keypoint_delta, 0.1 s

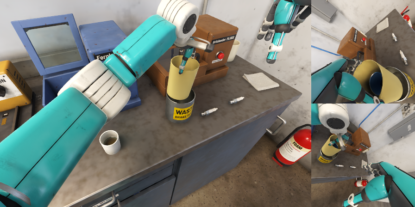R 163 104 223, 0 100 0, 32 0 95, 63, tips 10 -8 81, 14 69 82, 3 70 83, -8 70 80, -19 69 68. L 86 238 389, 0 100 1, -47 1 -88, 63, tips 10 12 79, 14 -73 81, 3 -72 82, -8 -70 80, -18 -65 69. Camera 1353, 0 71 70, 100 0 0

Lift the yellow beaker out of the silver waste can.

R500500500 L499491501503499503499499495t499482503i499511503m501508501r501506502l500500500
